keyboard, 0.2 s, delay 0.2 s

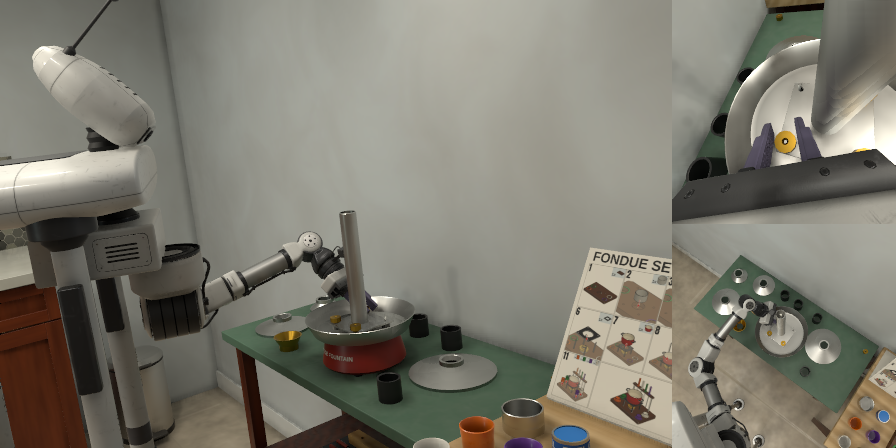R 21 534 1631, 61 69 -39, -55 1 -83, 30. Base. Camera 652, -2 19 98, 99 11 0

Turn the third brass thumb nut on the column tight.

> a16 r1 w5
